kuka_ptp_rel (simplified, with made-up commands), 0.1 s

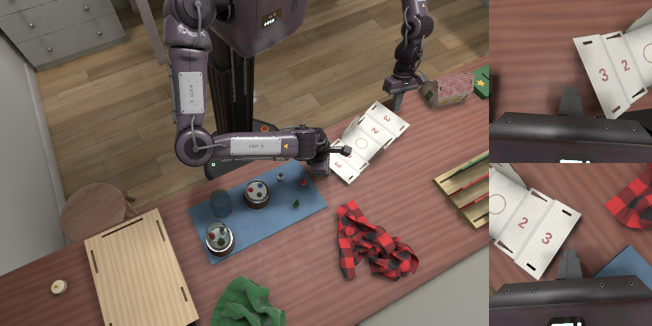R joints 43 33 -77 96 -44 -41 -99, 452 -17 28, 31 27 -91, 66 -76 0, 0. L joints 18 79 -56 103 -30 -12 -107, 426 371 34, 37 -16 -91, -41 -91 0, 0. Torso joints 820. Base. Camera 625 -498 970, -36 27 -89, 62 78 -1

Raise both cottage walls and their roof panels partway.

R: PTP_REL {A1 -0.42, A2 -2.37, A3 1.05, A4 -2.23, A5 -3.31, A6 -2.25, A7 4.40}
L: PTP_REL {A1 2.09, A2 -1.16, A3 0.67, A4 -0.25, A5 -5.04, A6 -0.76, A7 0.34}
L: GRIP(0.2)
